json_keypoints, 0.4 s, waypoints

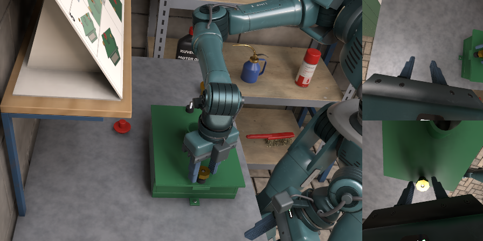R 496 -84 118, 0 0 -100, -100 0 0, 45. L 540 131 153, 45 -29 -85, -53 -85 0, 40. Base. Camera 974 374 819, -49 -58 -65, -83 55 14
{"right": {"points": [495.9, -83.9, 238.1, 528.6, -84.1, 118.2, 463.4, -84.1, 118.1]}, "left": {"points": [486.2, 165.4, 254.8, 524.2, 105.3, 153.6, 556.2, 156.1, 153.3]}, "base": [0.0, 0.0, 0.000]}

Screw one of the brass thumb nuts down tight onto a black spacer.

{"right": {"points": [496.4, -83.5, 238.4, 524.5, -66.8, 118.4, 468.7, -100.5, 118.4]}}
